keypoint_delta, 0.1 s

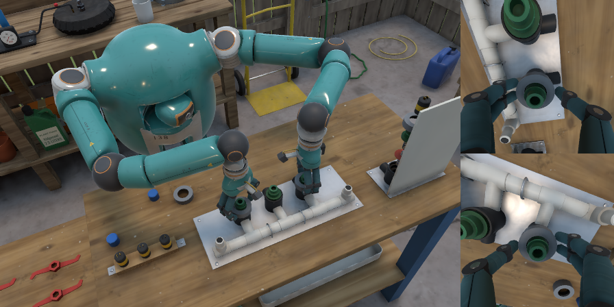R -41 806 549, 1 100 0, -73 0 -69, 58, tips 0 -38 145, 12 36 146, -12 38 147. L 142 807 627, -2 100 0, -17 0 99, 58, tips 0 37 145, 12 -38 147, -12 -38 146. Base. Camera 1725, -6 73 68, 100 9 0

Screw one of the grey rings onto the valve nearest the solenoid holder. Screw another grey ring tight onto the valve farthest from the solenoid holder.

R499500501471501528530499471t500496500i500506500m500503500 L498500498463500493540500508t500505500i500496500m500497500 B500500500
